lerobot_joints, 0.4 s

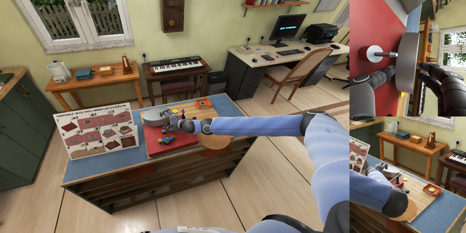R joints 59 46 -95 113 2 -37 81, 801 -24 967, 71 50 -50, 48 17 86, 56, tips 0 -40 176, 15 38 178, -15 38 178. Torso joints 869. Base. Head -7 46. Camera 137 -16 1685, 69 -8 -72, -12 -99 0
{"j1.pos": 59.4, "j2.pos": 46.0, "j3.pos": -95.4, "j4.pos": 112.9, "j5.pos": 2.1, "j6.pos": -37.1, "j7.pos": 80.5, "grip.pos": 37, "thumb_x.pos": 0.0, "thumb_y.pos": -40.4, "thumb_z.pos": 176.5, "index_x.pos": 15.2, "index_y.pos": 38.2, "index_z.pos": 177.9, "middle_x.pos": -15.2, "middle_y.pos": 38.1, "middle_z.pos": 178.1, "t1.pos": 868.5, "forward.pos": 0.0, "left.pos": 0.0, "turn_left.pos": 0.0, "pan.pos": -6.8, "tilt.pos": 45.8}

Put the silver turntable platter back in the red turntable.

{"j1.pos": 59.4, "j2.pos": 45.3, "j3.pos": -95.1, "j4.pos": 111.9, "j5.pos": 1.8, "j6.pos": -36.9, "j7.pos": 80.7, "grip.pos": 37, "thumb_x.pos": 0.0, "thumb_y.pos": -40.3, "thumb_z.pos": 176.5, "index_x.pos": 15.2, "index_y.pos": 39.0, "index_z.pos": 177.9, "middle_x.pos": -15.2, "middle_y.pos": 38.4, "middle_z.pos": 178.1, "t1.pos": 868.5, "forward.pos": 0.0, "left.pos": -0.1, "turn_left.pos": 0.0, "pan.pos": -6.7, "tilt.pos": 45.8}
